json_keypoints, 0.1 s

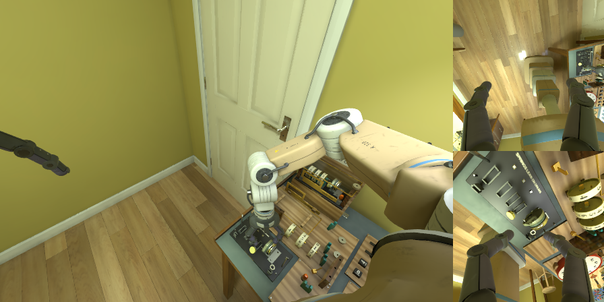R 267 -299 97, -20 -4 -98, -46 -88 13, 51, tips 0 -34 146, 0 34 147. L 400 160 530, 0 0 -100, 0 -100 0, 126, tips 0 75 146, 0 -74 147. Base. Head -30 40. Camera 90 -44 740, 66 -38 -65, -50 -87 0
{"right": {"points": [291.2, -294.3, 214.1, 283.5, -267.7, 92.0, 250.5, -330.1, 101.2], "thumb": [0.0, -33.7, 146.2], "index": [0.0, 34.0, 146.9]}, "left": {"points": [400.8, 159.7, 650.1, 400.4, 86.9, 530.0, 400.5, 233.0, 530.3], "thumb": [0.0, 74.6, 146.0], "index": [0.0, -74.0, 146.6]}, "base": [0.0, 0.0, 0.000], "head": [-0.519, 0.700]}

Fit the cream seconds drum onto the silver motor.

{"right": {"points": [276.9, -297.5, 211.1, 290.5, -277.1, 88.5, 237.7, -323.6, 95.3], "thumb": [0.0, -33.8, 146.2], "index": [0.0, 33.5, 147.0]}, "left": {"points": [400.5, 159.6, 650.2, 400.3, 86.7, 530.2, 400.3, 232.8, 530.3]}, "base": [0.0, -0.1, 0.000], "head": [-0.518, 0.700]}
